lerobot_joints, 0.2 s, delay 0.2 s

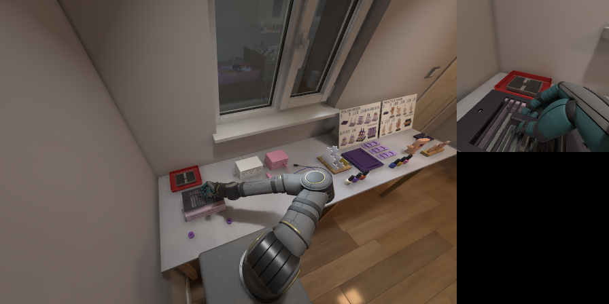R joints 69 80 63 131 24 -24 -57, 452 119 111, 4 64 -77, 100 -6 0, 8, tips 13 28 105, 22 48 106, 7 50 105. Torso joints 582. Base. Camera 17 131 818, 68 -24 -70, -33 -94 0
{"j1.pos": 69.0, "j2.pos": 80.3, "j3.pos": 63.0, "j4.pos": 131.0, "j5.pos": 24.0, "j6.pos": -24.2, "j7.pos": -56.7, "grip.pos": 10, "thumb_x.pos": 13.3, "thumb_y.pos": 28.3, "thumb_z.pos": 104.6, "index_x.pos": 21.7, "index_y.pos": 48.3, "index_z.pos": 105.7, "middle_x.pos": 6.9, "middle_y.pos": 49.6, "middle_z.pos": 105.2, "t1.pos": 582.5, "forward.pos": 0.0, "left.pos": 0.0, "turn_left.pos": 0.0}

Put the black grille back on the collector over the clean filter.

{"j1.pos": 69.4, "j2.pos": 81.3, "j3.pos": 62.6, "j4.pos": 130.7, "j5.pos": 23.0, "j6.pos": -23.9, "j7.pos": -56.8, "grip.pos": 0, "thumb_x.pos": 18.3, "thumb_y.pos": 54.2, "thumb_z.pos": 93.1, "index_x.pos": 17.5, "index_y.pos": 34.2, "index_z.pos": 99.8, "middle_x.pos": 5.0, "middle_y.pos": 37.6, "middle_z.pos": 99.2, "t1.pos": 582.5, "forward.pos": 0.1, "left.pos": 0.1, "turn_left.pos": 0.0}
